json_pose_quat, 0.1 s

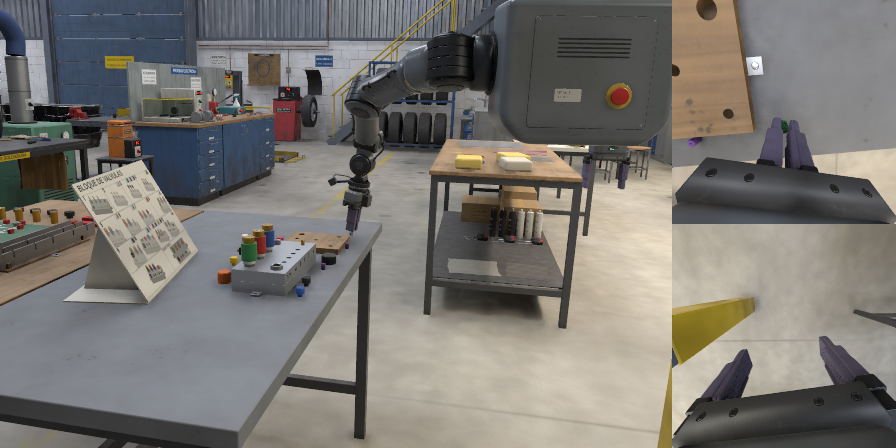R 518 -290 205, 0 0 -100, 0 100 0, 94. L 591 456 36, 6 14 -99, 90 -43 0, 11. Base. Camera -1269 420 485, 97 5 -23, 5 -100 2
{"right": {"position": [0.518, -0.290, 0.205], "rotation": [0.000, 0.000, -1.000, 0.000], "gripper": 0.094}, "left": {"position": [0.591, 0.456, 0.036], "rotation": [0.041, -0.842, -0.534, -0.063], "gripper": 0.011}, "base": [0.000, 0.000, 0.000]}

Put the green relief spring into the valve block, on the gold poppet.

{"right": {"position": [0.518, -0.289, 0.205]}, "left": {"position": [0.570, 0.471, 0.063], "rotation": [0.044, -0.842, -0.534, -0.067], "gripper": 0.008}}
